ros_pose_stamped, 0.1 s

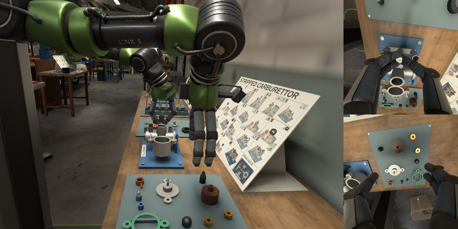R 480 -247 147, 0 0 -100, 0 -100 0, 99, tips 0 -59 145, 12 57 147, -12 57 147. L 411 72 88, -1 1 -100, 100 4 -1, 3, tips 0 11 144, 12 -8 146, -12 -9 146. Base. Camera 388 -641 331, 8 96 -28, 100 -7 6
right_pose: {position: {x: 0.4802, y: -0.2471, z: 0.1470}, orientation: {x: 1.000, y: 0.001, z: 0.002, w: 0.000}}
right_gripper: {position: 0.0991}
right_thumb: {thumb_x: 0.0000, thumb_y: -0.0587, thumb_z: 0.1454}
right_index: {index_x: 0.0115, index_y: 0.0575, index_z: 0.1467}
right_middle: {middle_x: -0.0115, middle_y: 0.0575, middle_z: 0.1467}
left_pose: {position: {x: 0.4114, y: 0.0721, z: 0.0876}, orientation: {x: -0.693, y: -0.721, z: 0.002, w: 0.007}}
left_gripper: {position: 0.0027}
left_thumb: {thumb_x: 0.0000, thumb_y: 0.0114, thumb_z: 0.1445}
left_index: {index_x: 0.0115, index_y: -0.0077, index_z: 0.1462}
left_middle: {middle_x: -0.0115, middle_y: -0.0090, middle_z: 0.1463}
base: {forward: 0.0000, left: 0.0000, turn_left: 0.000}

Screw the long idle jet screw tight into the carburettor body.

right_pose: {position: {x: 0.4804, y: -0.2475, z: 0.1469}, orientation: {x: 1.000, y: 0.001, z: 0.001, w: 0.000}}
right_gripper: {position: 0.0992}
right_thumb: {thumb_x: 0.0000, thumb_y: -0.0590, thumb_z: 0.1454}
right_index: {index_x: 0.0115, index_y: 0.0576, index_z: 0.1460}
right_middle: {middle_x: -0.0115, middle_y: 0.0576, middle_z: 0.1461}
left_pose: {position: {x: 0.4125, y: 0.0714, z: 0.0884}, orientation: {x: -0.796, y: -0.606, z: 0.001, w: 0.000}}
left_gripper: {position: 0.0000}
left_thumb: {thumb_x: 0.0000, thumb_y: 0.0074, thumb_z: 0.1435}
left_index: {index_x: 0.0115, index_y: -0.0042, index_z: 0.1452}
left_middle: {middle_x: -0.0115, middle_y: -0.0060, middle_z: 0.1453}
base: {forward: 0.0001, left: 0.0001, turn_left: 0.000}
